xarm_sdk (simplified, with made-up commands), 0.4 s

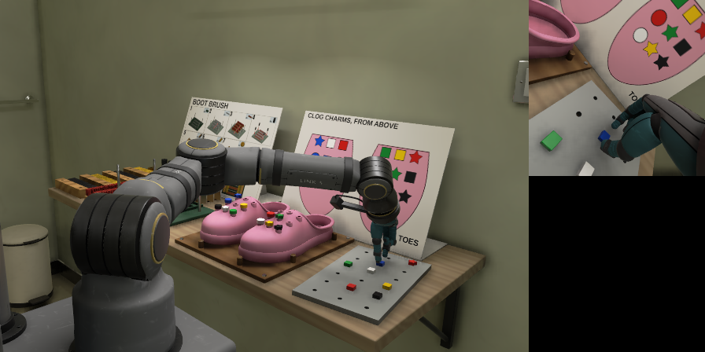R 617 -68 23, 0 0 -100, 99 13 0, 12, tips 13 22 104, 13 57 105, 5 36 63. Base. Camera -238 -530 420, 71 67 -24, 69 -72 3
arm.set_servo_cartesian([616.6, -68.4, 23.2, -179.8, 0.1, 97.8])
arm.set_gripper_position(124)
arm.move_thumb(12.7, 22.5, 104.1)
arm.move_index(12.6, 57.3, 105.3)
arm.move_middle(5.3, 36.4, 62.7)
base.move(0.0, 0.0, 0.0)

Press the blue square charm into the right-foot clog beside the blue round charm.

arm.set_servo_cartesian([616.0, -68.4, 11.4, -179.8, 0.1, 97.7])
arm.set_gripper_position(122)
arm.move_thumb(12.8, 23.3, 104.1)
arm.move_index(12.5, 55.7, 105.3)
arm.move_middle(5.2, 36.3, 62.8)
base.move(0.0, -0.1, 0.0)
